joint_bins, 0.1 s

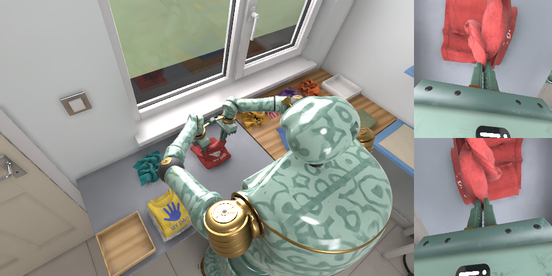R joints 72 24 -89 70 -119 84 109, 507 -112 105, -10 21 -97, 99 4 -10, 6. L joints 68 9 -82 61 -130 89 114, 503 9 104, -10 -20 -97, -100 0 10, 5. Torso joints 386. Base. Camera -38 389 1049, 50 -36 -79, -54 -84 5

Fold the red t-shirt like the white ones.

126 122 129 114 131 126 119 11 127 121 129 110 132 126 117 0 128 128 128 128
